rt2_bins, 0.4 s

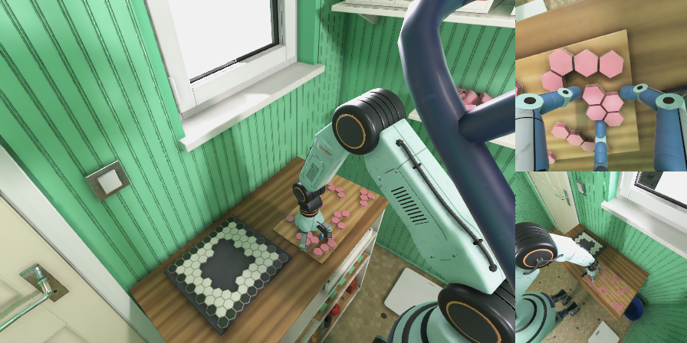R 420 -103 18, -3 -2 -100, 69 72 -4, 63, tips 0 -40 142, 34 19 141, -34 19 141. Base. Camera 79 403 872, 57 -50 -65, -71 -69 -9

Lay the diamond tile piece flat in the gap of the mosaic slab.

0 128 128 128 128 128 128 179 128 133 124 125 126 124 132 125 124 128 128 128
